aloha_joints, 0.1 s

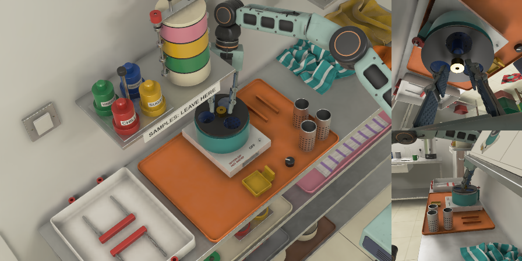R joints 18 74 58 44 -32 87 -122, 655 102 167, -20 35 -91, -68 -72 -12, 40. Torso joints 421. Base. Camera -203 831 1474, 50 -37 -78, -66 -75 -7
[0.315, 1.289, 1.014, 0.769, -0.563, 1.510, -2.124, 0.29, 0.421, 0.000, 0.000, 0.000]

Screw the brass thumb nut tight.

[0.348, 1.258, 1.008, 0.850, -0.553, 1.446, -2.048, 0.20, 0.421, 0.000, 0.000, 0.000]
